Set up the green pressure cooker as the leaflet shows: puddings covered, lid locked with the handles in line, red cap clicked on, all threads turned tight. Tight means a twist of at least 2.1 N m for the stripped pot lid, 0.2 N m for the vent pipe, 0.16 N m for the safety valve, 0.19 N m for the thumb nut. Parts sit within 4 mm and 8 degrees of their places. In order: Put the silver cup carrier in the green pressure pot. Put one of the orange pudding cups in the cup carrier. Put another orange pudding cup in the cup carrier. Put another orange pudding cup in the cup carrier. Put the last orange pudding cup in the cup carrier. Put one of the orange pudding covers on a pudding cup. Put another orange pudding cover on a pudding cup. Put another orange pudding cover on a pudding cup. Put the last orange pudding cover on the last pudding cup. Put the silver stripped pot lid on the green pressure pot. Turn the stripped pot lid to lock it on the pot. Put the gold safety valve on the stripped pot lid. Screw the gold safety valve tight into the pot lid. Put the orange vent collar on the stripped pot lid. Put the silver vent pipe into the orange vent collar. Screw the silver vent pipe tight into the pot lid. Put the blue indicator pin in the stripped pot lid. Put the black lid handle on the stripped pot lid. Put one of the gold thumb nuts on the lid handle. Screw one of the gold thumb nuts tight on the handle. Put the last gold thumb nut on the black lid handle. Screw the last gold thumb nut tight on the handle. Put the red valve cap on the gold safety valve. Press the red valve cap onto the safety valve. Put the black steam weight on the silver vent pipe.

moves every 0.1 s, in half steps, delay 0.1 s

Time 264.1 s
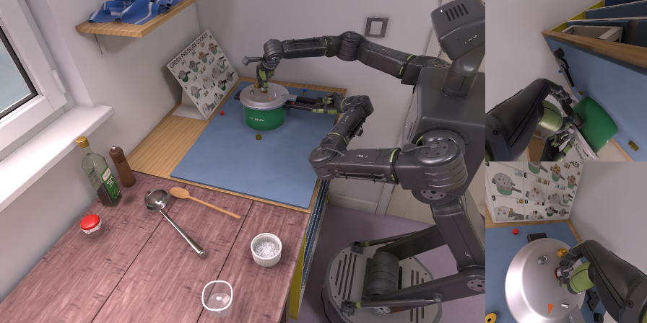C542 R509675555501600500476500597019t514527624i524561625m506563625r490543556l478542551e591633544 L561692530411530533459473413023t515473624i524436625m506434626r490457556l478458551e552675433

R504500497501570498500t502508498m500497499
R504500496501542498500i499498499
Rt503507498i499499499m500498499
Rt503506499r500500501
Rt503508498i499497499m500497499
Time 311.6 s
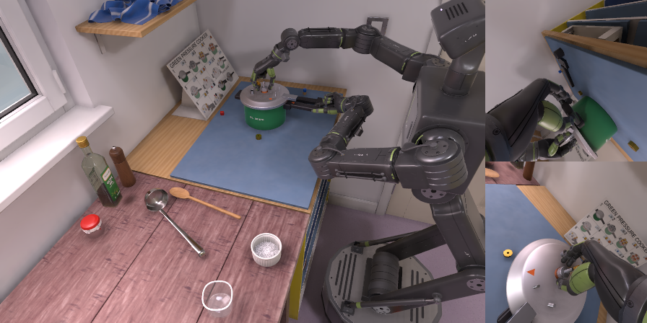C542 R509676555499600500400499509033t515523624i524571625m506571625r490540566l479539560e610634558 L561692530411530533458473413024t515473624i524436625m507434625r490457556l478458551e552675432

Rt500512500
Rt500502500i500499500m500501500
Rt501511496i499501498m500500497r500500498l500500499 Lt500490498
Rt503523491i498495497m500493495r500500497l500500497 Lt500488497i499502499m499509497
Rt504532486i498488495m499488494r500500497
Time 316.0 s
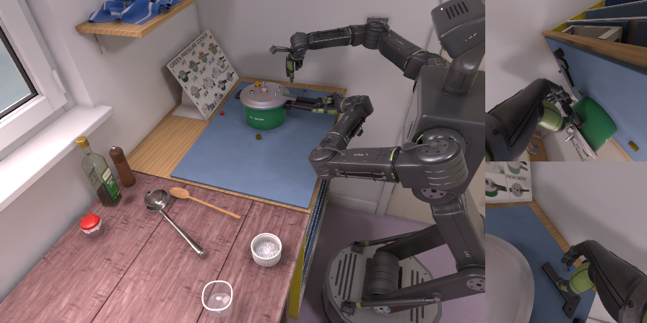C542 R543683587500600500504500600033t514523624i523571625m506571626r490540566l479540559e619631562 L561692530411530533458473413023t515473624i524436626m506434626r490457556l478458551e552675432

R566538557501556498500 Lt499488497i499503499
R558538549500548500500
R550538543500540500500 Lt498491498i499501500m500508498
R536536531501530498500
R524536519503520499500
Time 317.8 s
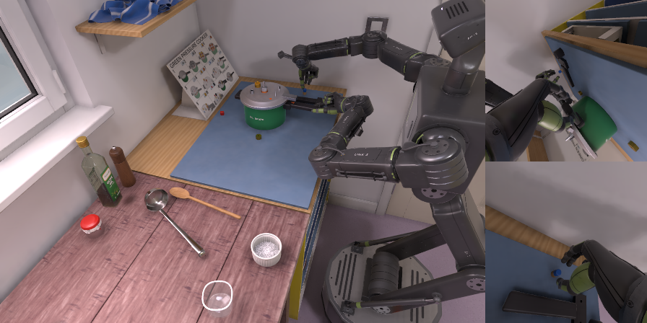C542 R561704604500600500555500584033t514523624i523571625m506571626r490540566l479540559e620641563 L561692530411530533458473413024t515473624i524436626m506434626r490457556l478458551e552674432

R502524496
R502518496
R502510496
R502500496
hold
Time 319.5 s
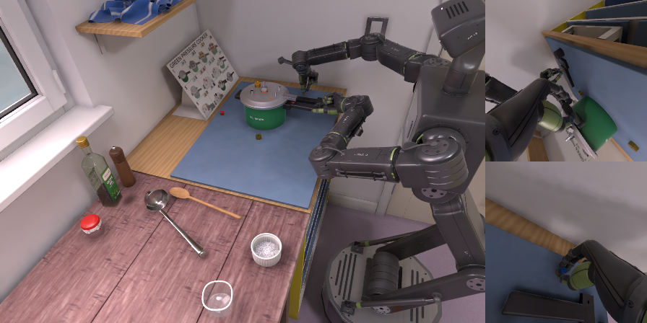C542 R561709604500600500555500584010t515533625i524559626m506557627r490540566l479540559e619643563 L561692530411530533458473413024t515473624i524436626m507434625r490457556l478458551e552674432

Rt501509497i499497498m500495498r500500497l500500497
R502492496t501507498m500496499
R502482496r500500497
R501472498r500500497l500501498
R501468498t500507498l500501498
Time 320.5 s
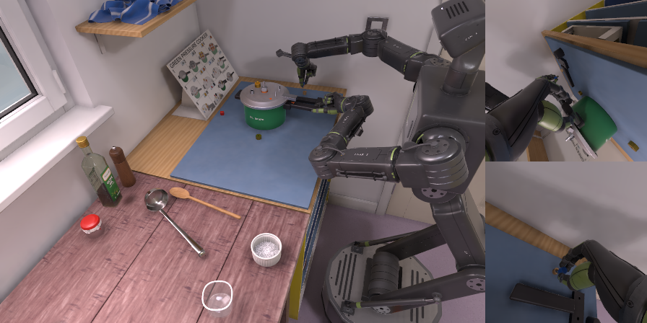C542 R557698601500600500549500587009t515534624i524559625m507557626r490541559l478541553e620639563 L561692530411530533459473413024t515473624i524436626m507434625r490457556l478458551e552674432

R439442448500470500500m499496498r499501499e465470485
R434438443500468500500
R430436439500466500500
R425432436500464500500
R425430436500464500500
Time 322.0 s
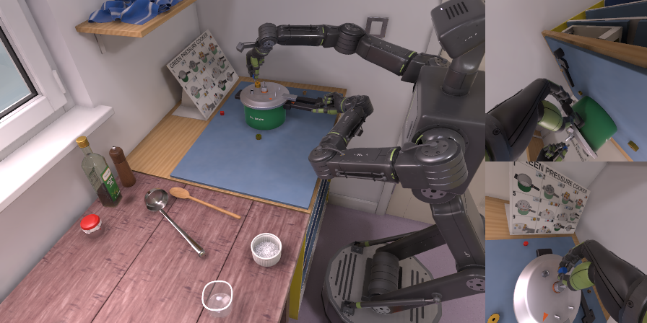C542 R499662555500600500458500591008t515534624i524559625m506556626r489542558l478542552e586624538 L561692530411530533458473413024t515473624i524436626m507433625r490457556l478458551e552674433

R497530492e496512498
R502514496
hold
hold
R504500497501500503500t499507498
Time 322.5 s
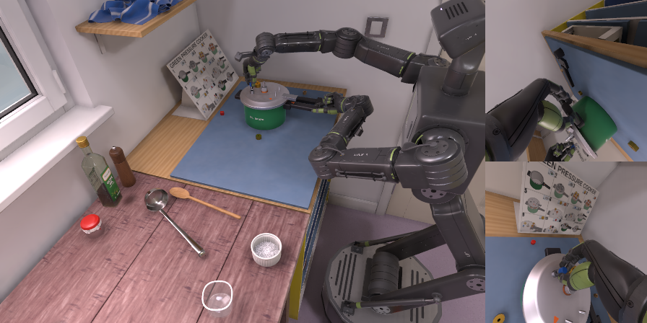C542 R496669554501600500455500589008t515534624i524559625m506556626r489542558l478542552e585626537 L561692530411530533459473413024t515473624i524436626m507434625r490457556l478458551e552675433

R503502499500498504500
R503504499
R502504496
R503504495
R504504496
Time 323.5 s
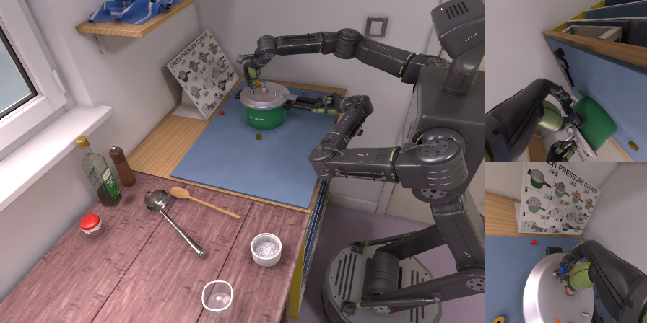C542 R497672554499600500454499589008t515534624i523558625m506556626r489542558l478542552e586628539 L561692530411530533459473413024t515473624i524436626m507433625r490457556l478458551e552675433

R502510496r500501499l500500499
R504506497
R504500497t501509498
Ri499496499r500501499
hold
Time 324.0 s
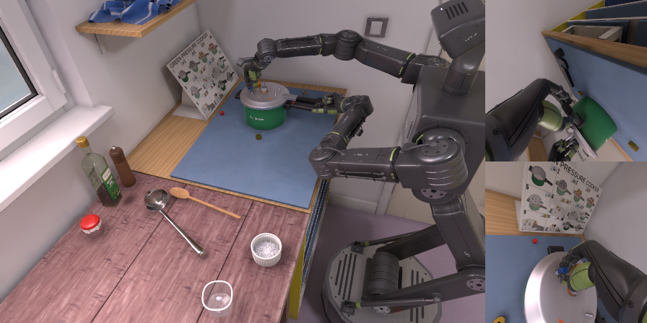C542 R496674554499600500454499589008t514534624i523558625m506557626r490543557l478542552e586629539 L561692530411530533458473413024t515473624i524436626m507433625r490457556l478458551e552675433

hold
Rt500507498i500497499
R504498497
Rr500499500
Rr500499501
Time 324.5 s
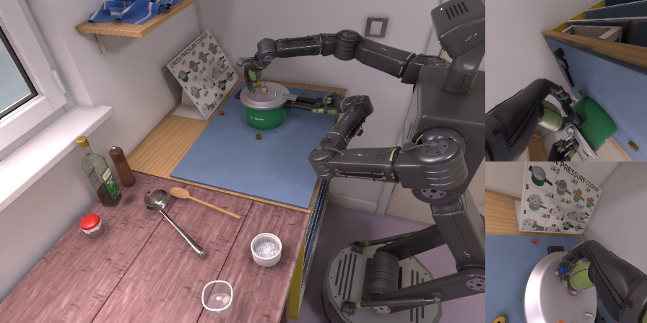C542 R497674554499600500454499589008t515534624i524558625m506557626r490543556l478542551e586629539 L561692530411530533458473413024t515473624i524436626m507433625r490457556l478458551e552675433

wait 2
Rt500503499i500499499m500498499
R504496497t500499500i500499500m500499500r500500499
R504494497t500498500i500502500m500502500
Rt500496500i500504500m500505500
R502492496t500492500i500509500m500511500r500499502l500500501
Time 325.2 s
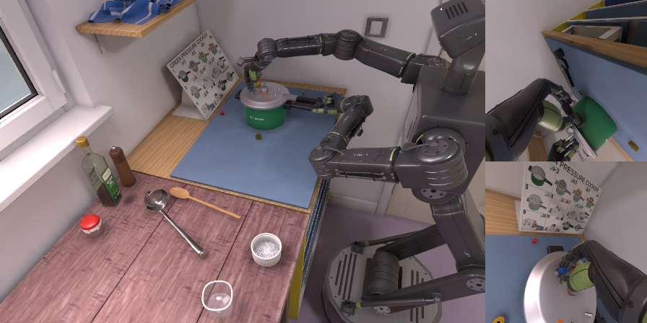C542 R497674554499600500454499589012t515532624i524559625m506558626r490542556l478542551e587629539 L561692530411530533458473413024t515473624i524436626m507434625r490457556l478458551e552675433

R502486496t500494500m500509500l500500503
R505464498500498500500t500497500r500499506l500499504
R511442501500492500500l501498506
R527440509500476500500l501498504
R548456517500458500500r500500502l501499503e564482560
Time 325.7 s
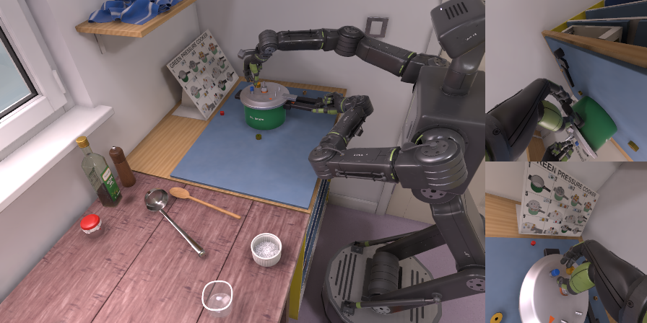C542 R498667555499600500452499588026t514526624i524567625m506567626r490541562l478540556e588626540 L561692530411530533458473413024t515473624i524436626m507433625r490457556l478458551e552675433

R562478524500444500500r500500502
R570498526500436500500r500500502l500500501
R573518527500432500500r500500502l500500501
R575528528500428500500
R575532528500426500500r500499501
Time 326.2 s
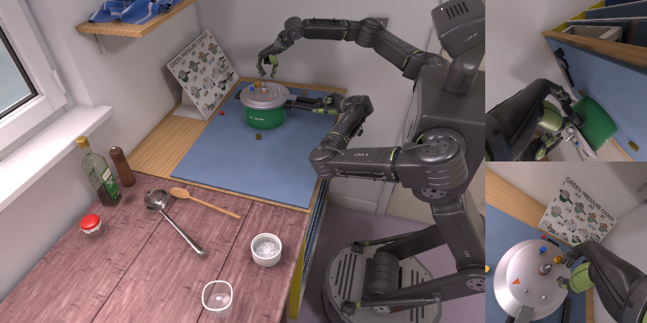C542 R514663562499600500415499552026t515526624i524568625m506568626r490541565l478539559e611627558 L561692530411530533459473413024t515473624i524436626m507433625r490457556l478458551e552674432

R576534531500426500500 Lt500491498i500502499m499508497
R576536531500428500500e565528521
R576538531500428500500
R576546531501426498500
R577552529501426498500 Lt500490497
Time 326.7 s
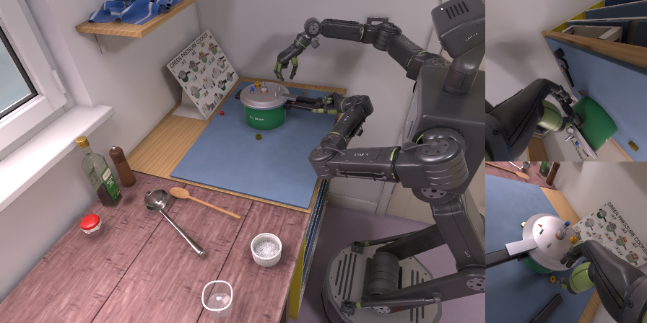C542 R537675571499600500402499479026t515526624i524568625m506568626r490540566l478539559e633636566 L561692530411530533458473413024t515473624i524436625m506434625r490457556l478458551e552675432

R575554528500426500500 Lt500489497i499503499m500509497
R573552529500430500500 Lt500487497
R567550526500434500500 Lt500488497
R560546523500440500500
R553544519500448500500
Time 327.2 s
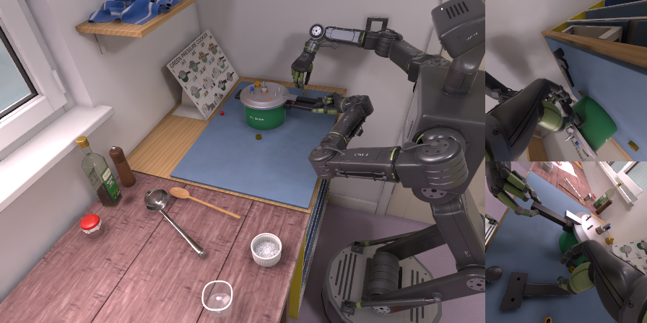C542 R556690580499600499435499424026t515526624i524568625m506568626r490540566l478539559e636644567 L561692530411530533458473413023t515473624i524436625m506434625r490457556l478458551e552674432

R546542516503456499500e478508496
R533542510503468499500
R522538506500480500500
R513526500500490500500
hold
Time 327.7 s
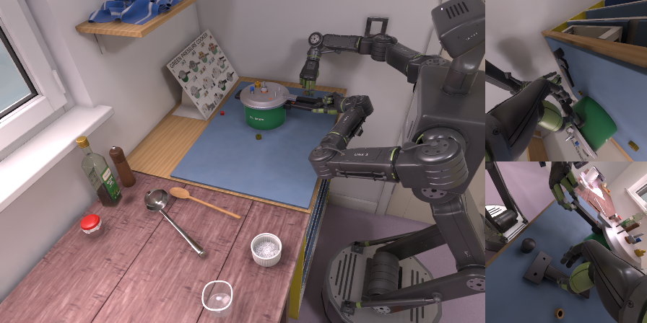C542 R565702584499600499462498408026t515526624i524568625m506568626r490540566l478539559e632647566 L561692530411530533458473413023t515473624i524436625m506434625r490457556l478458551e552674432

hold
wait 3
R500496496
hold
hold
hold
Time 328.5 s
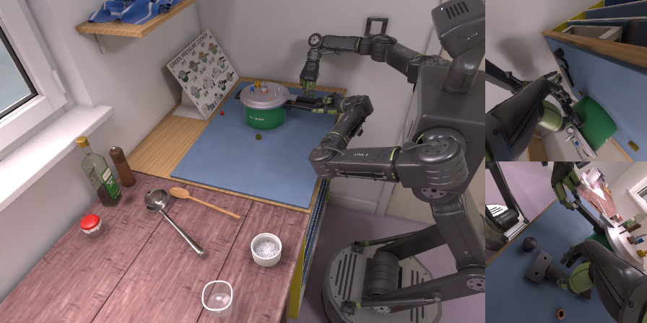C542 R565703584499600499462499407026t515526624i524568625m506568626r490540566l478539559e632648566 L561692530411530533458473413023t515473624i524436625m506434625r490457556l478458551e552674432

Rt500490500i500510500m501510500
hold
hold
hold
hold
hold
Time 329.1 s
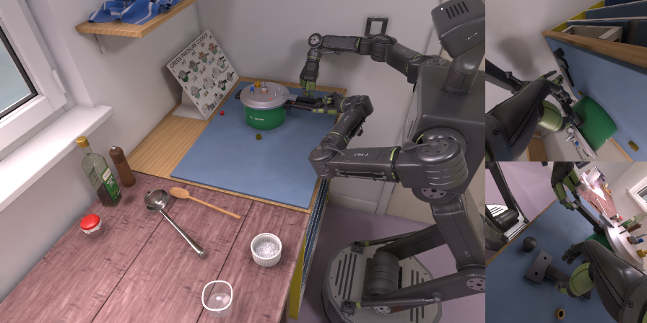C542 R565703584499600499462499407046t514516624i524577625m507577626r490540566l478539559e632648566 L561692530411530533458473413023t515473624i524436625m506434625r490457556l478458551e552674432

R502506496
R500520496501500498500
R499530497
R501532498
R502528496
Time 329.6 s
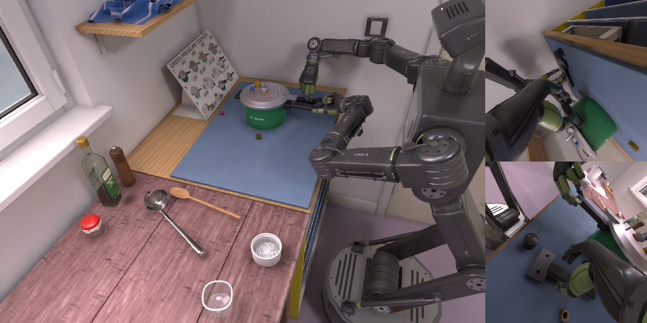C542 R565708584500600499462499407046t514516624i524577625m507578626r490540566l478539559e630649565 L561692530411530533458473413023t515473624i524436625m506434625r490457556l478458551e552674432

R502520496
R502512496
R502504496
hold
hold
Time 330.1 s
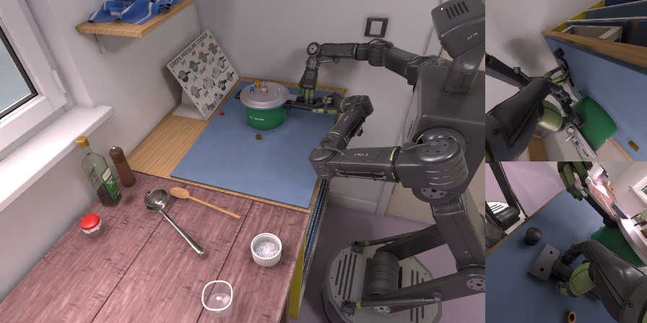C542 R565713584500600499462499407046t514516624i524577625m507578626r490540566l478539559e629652565 L561692530411530533458473413023t515473624i524436625m506434625r490457556l478458551e552674432

hold
Rt501506500i499495500m500494500
hold
Ri500495500m500494500
Rt500504500i500495500m500494499
Rt500504500i500495500m500494500
Rt500504500i500495500m500494500
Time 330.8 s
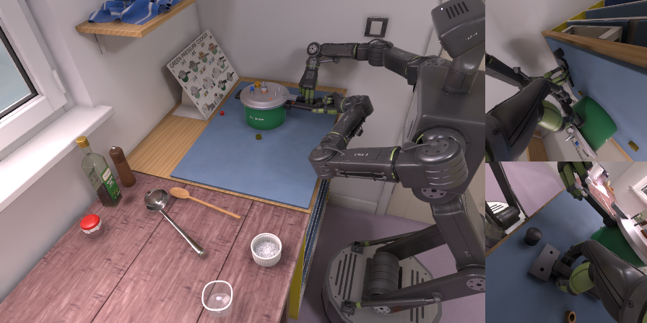C542 R565713584500600499462499407032t515523624i524570625m507569625r490540566l478539559e629652565 L561692530411530533458473413023t515473624i524436625m506434625r490457556l478458551e552674432

Rt500504500i500495500m499500500
Rt500499500i500495500 Lt499488497
Rt500501500i500499500m500498499
Rt501514496i499495498m500491497r500500499l501500499
Rt502528491i498489496m500486495r500500497l501500497
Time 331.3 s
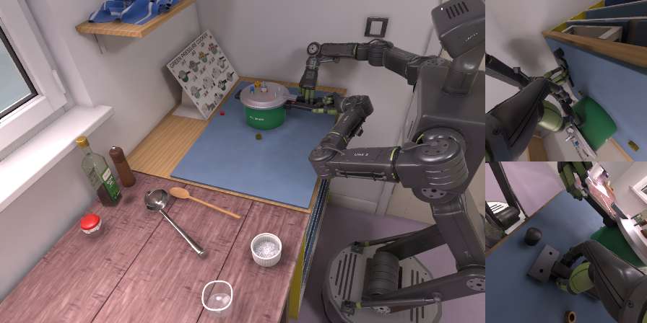C542 R565713584500600499462499407028t515523625i524566626m506567625r490540566l478539559e629652565 L561692530411530533458473413023t515473624i524436625m506434625r490457556l478458551e552674432

Rt504535486i498485494m499483493
Rt503533487i498485495r500500497 Lt498492498i500501500m500508497
R503494495r500500497l501500498
R503490495i498484495l501501498
R502488496r500500497l500500498
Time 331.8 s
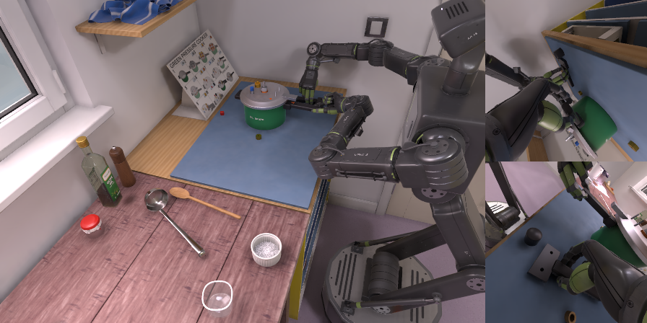C542 R565713584500600499462499407024t515527624i523566625m506566625r490540562l479539556e630652565 L561692530411530533458473413024t515473624i524436625m506434625r490457556l478458551e552675432

R502484496r500500497l500500498
R502478496
R500464496502504501500r500501498l500501498
R499446493502510501500
R495438487500520500500
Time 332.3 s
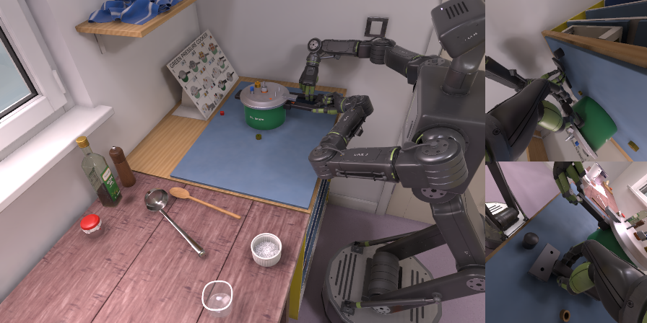C542 R565706584500600500460500408024t515527624i523566625m506566625r490540558l479540553e631650565 L561692530411530533458473413024t515473624i525436625m506434625r490457556l478458551e552675432

R491442482500534500500r500501499l500501499e536476509
R488452479501542503500e545480509
R487460476501548503500e548486506
R484462474499552502500r499501499e545486504
R484464474500552500500e539488502
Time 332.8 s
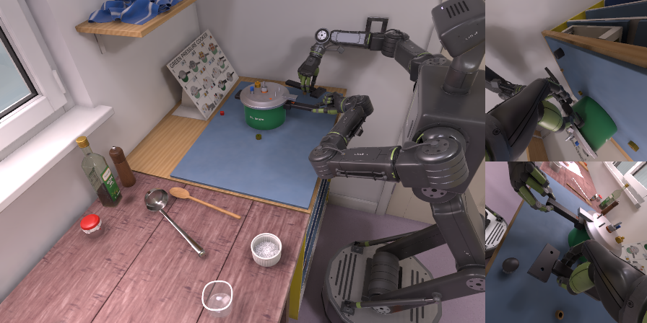C542 R562694580499600501434500425024t515527624i523566625m506566625r490541557l478541552e643644567 L561692530411530533458473413024t515473624i525436625m506433625r490457556l478458551e552674432

R484464474502552501500e535486502
R482462473501552503500r500502499
R484464474500554500500
R484464474500554500500
R484462474502552501500
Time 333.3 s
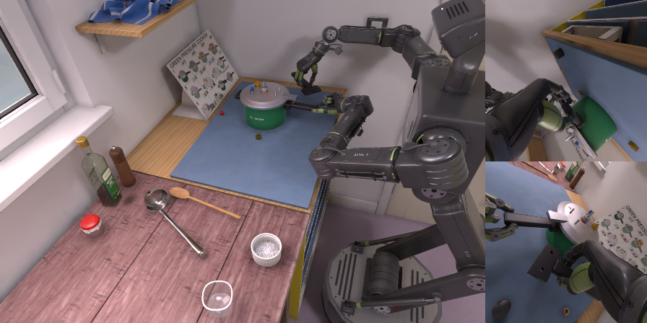C542 R556684573500600502404500471024t515527624i523566625m506566625r490543556l478542551e652641567 L561692530411530533459473413024t515473624i525436625m506434625r490457556l478458551e552675432

R484464474500552500500
R484464474500554500500
R482464473500554500500
R482464473500554500500
R482462473502554501500
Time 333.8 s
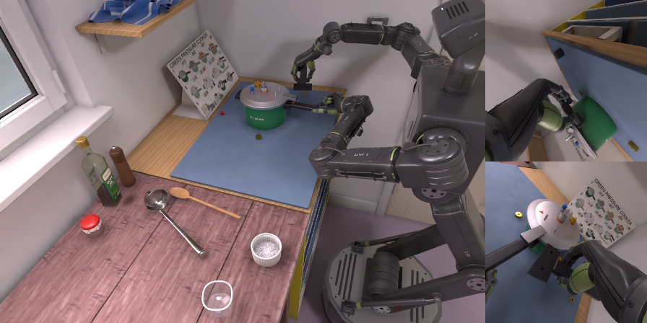C542 R551675567500600502402500520024t515527624i523566625m506566625r490543556l478542551e651638567 L561692530411530533459473413024t515473624i525436625m506434625r490457556l478458551e552675432

R484462474503554499500
R484464474501552498500e448478497
R484470474500552500500
R484476474502554501500 Lt500491498i499502499
R484484474501554498500
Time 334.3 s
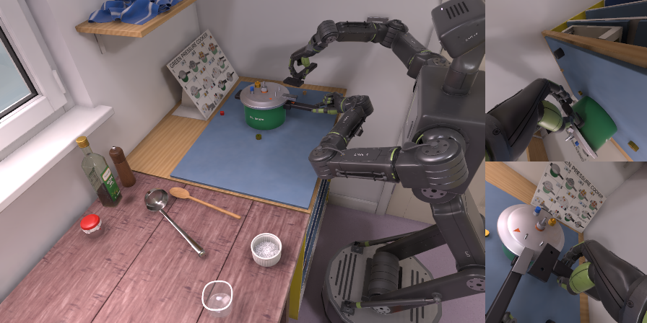C542 R546667561502600502424500565024t515527624i523566625m506566625r490543556l478542551e638634567 L561692530411530533458473413024t515473624i525436625m506434625r490457556l478458551e552675432

R482490473501552498500
R482492473501552498500
R483494476501552498500t502531488m499482492
R484494474501552498500e434480472
R484494474500552500500e438466467 Lt499490498
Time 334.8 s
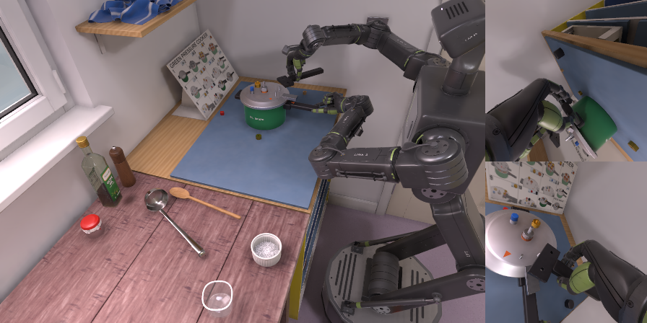C542 R541666554504600501465500594024t515527624i523566625m506566625r490543556l478542551e619631562 L561692530411530533459473413024t515473624i524436625m506434625r490457556l478458551e552675432

R484492474500552500500e440464464 Lt499491498
R484494474501552498500e442464460
R483494476501550498500e445464457
R485494477501548498500e452466456 Lt499490497
R488498479500542500500e458472459 Lt499489497i499503499m500509497
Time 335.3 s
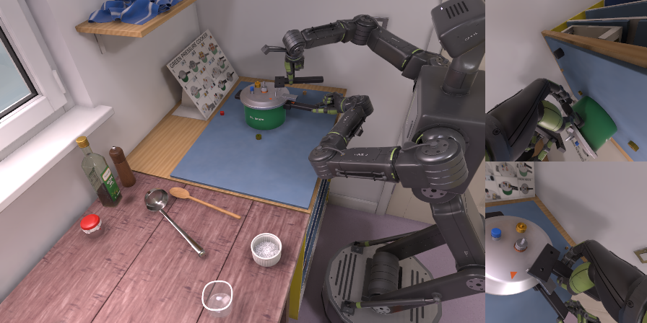C542 R536665548505600499513500599024t515527624i523566625m506566625r490543556l478542551e603621552 L561692530411530533459473413024t515473624i524436625m506433625r490457556l478458551e552674432

R489500481500536500500e465478463 Lt499492498i499502500m500508497
R492510485500530500500e471482468
R495522488500522500500e477490475
R497520492500514500500e486498484 Lt499491498
Lt499490498i499503499m500509497
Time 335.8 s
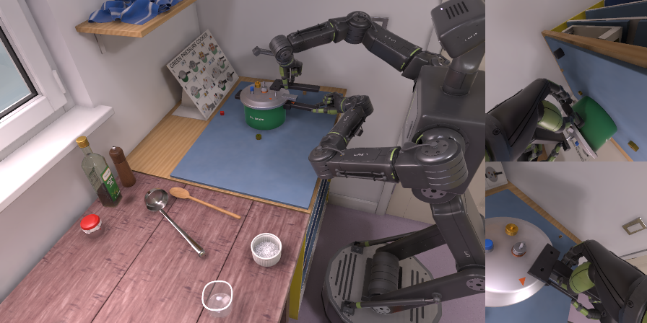C542 R533669545505600498541500591024t515527624i523566625m506566625r490543556l478542551e594615543 L561692530411530533458473413024t515473624i524436625m506433625r490457556l478458551e552674433

R502498496 Lt499491498i499502499m500508497
hold
hold
hold
R502502496504500497500
R501506498506498496500e492494489 Lt499490497
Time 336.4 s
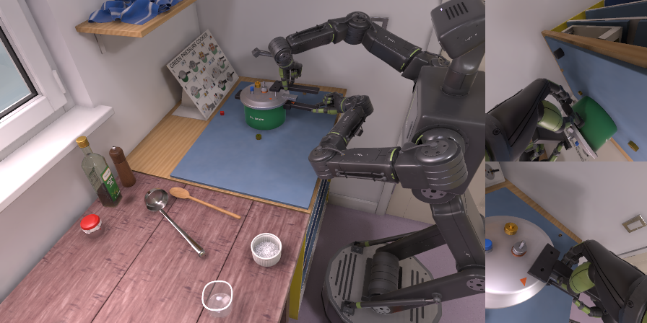C542 R533669545505600497542500591024t515527624i523566625m506566625r490543556l478542551e594616542 L561692530411530533459473413024t515473624i524436625m506434625r490457556l478458551e552675433

R500506500 Lt499489497i499503499m500509497
R501502498e495494493 Lt500487497i499504499
R503502495501500498500e495492491 Lm500510497
R502498492e496488489
R504498493e498494495 Lt499488497
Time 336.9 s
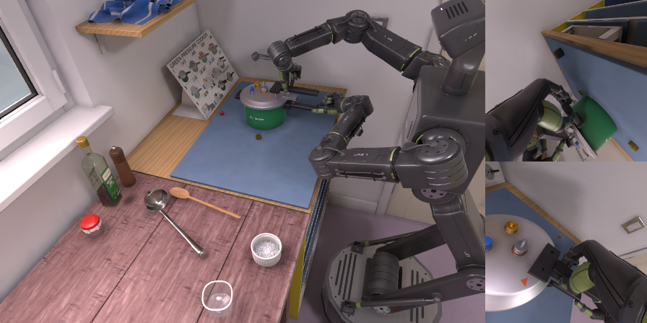C542 R533671545507600500541497591024t515527624i523566625m506566625r490543556l478542551e592614540 L561692530411530533459473413023t515473624i524436625m507433625r490457556l478458551e552674433

R505500498e501496498
Re501496498
R502498501
R500498500
R499500497
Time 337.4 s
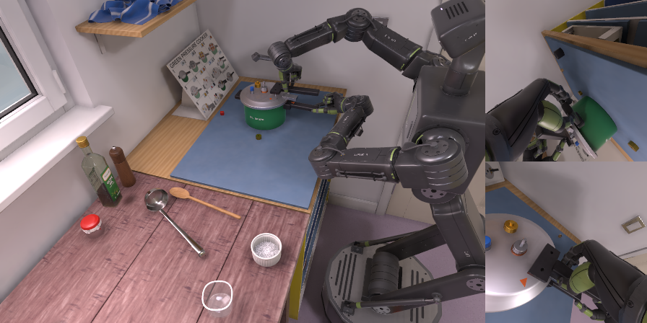C542 R533672545507600500541497591024t515527624i523566625m505566625r490543556l478542551e593612540 L561692530411530533458473413023t515473624i524436625m507433626r490457556l478458551e552674433

R500500496
R503502495
hold
hold
hold
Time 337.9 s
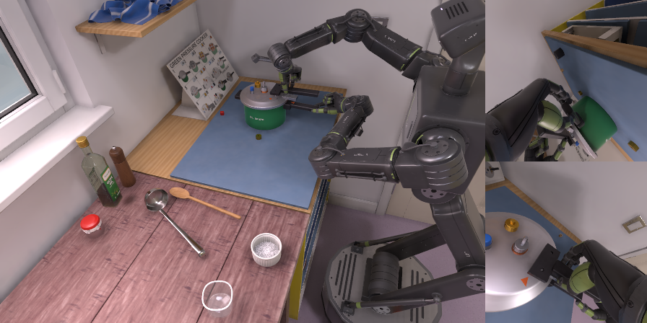C542 R533673545508600500541496591024t515527624i523566625m505566625r490543556l478542551e592612540 L561692530411530533458473413023t515473624i524436625m507433626r490457556l478458551e552674433

R502500496t501531488
R502504496499500502500
R504506497
R504506497
R502508496502500501500
R502508496
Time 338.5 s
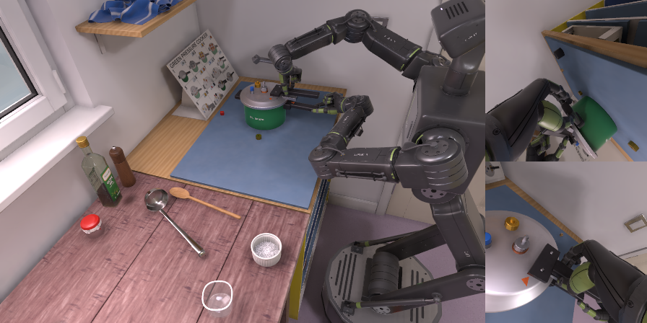C542 R533675545507600500541497591024t514527624i523566625m505566625r490543556l478542551e592613540 L561692530411530533458473413023t515473624i524436625m507433626r490457556l478458551e552674433

R502506496501500503500
R502506496
R502504496501500503500
hold
R502500496502500501500
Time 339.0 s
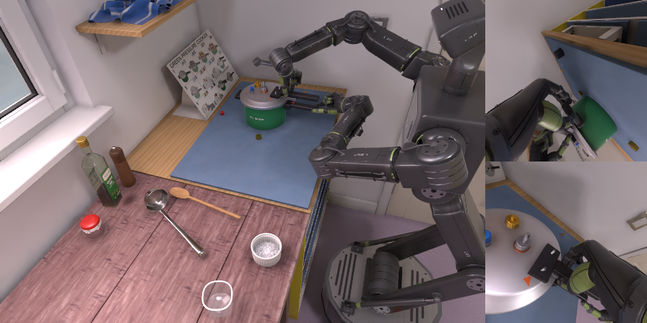C542 R533677545505600501542497591024t514527624i523566625m505566625r490543556l478542551e593614541 L561692530411530533458473413023t515473624i524436625m507433626r490457556l478458551e552674433

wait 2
Rt501524493i499488497m500486494
Rt500508498i500496499m500495498
Rt500499500i500501500m500501500
Rt500497500i500503500m500503500
Rt500496500i500505500m500505500
Rt500491500i500510500m500509500r500498503l500499502
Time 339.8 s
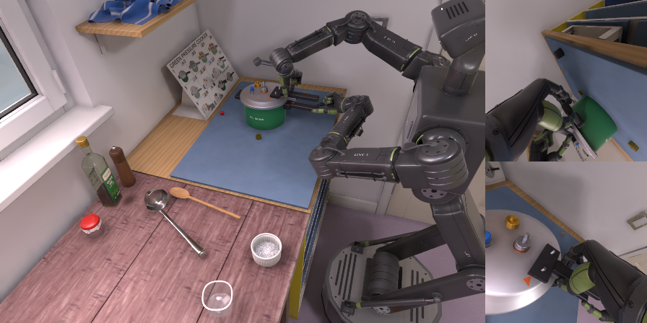C542 R533678545504600502542497591028t514524624i523568625m506568625r490543556l478542551e593614541 L561692530411530533458473413023t515473624i524436625m507433626r490457556l478458551e552674433

Rt501493500i500507500m500507500r500496505l501498506 Li500503500m499510496
Rt501496500i500503500r500499505
R504492497t501500500r500499503l500499502
R503468499500498500500m501500500r500500502l500500502 Lt499492498i499501499m500508497
R503446504500492500500r500500502
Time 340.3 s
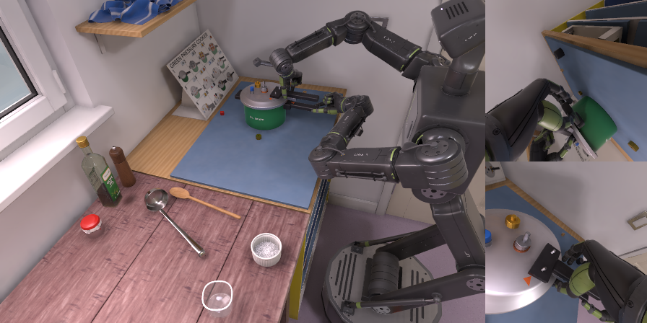C542 R533678545504600502542497591043t515517624i523575625m506576625r490541561l479539557e593614541 L561692530411530533458473413023t515473624i524436626m506434625r490457556l478458551e552674433

R504452520501476503500r500500502
R503472535502460505500r500500502l500500502e545482531
R504488546501450507500r500500502e557488542 Lt499490498m500509497
R506498552498442508500r500500502l501500501e569498550 Lt499492498
R506508556498438508500r500500502
